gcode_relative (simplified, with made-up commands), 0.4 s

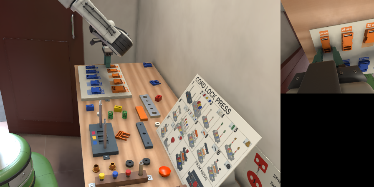R 643 215 38, -1 -1 -100, -22 -97 1, 35. Base. Camera 54 -1234 681, 44 76 -47, 88 -47 6

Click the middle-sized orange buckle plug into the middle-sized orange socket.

G91 G1 X5.4 Y-44.8 Z35.5 A0.0 B0.0 C1.5 S50.2
